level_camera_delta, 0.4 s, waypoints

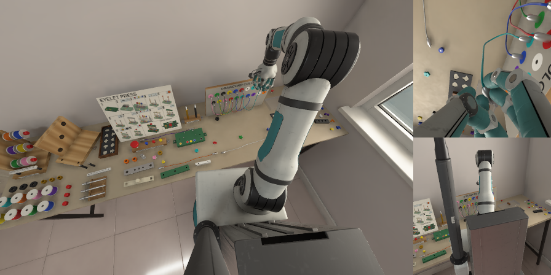R 315 557 636, 9 100 -2, 44 -2 90, 26, tips 0 28 100, 16 -5 146, 11 14 147, -10 13 147, -15 -5 147. Base. Camera 837, 0 88 48, 100 0 0

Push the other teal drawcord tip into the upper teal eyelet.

R509492529506444503485t500500501i500500499m489500496r512499496l500500500 B500500500
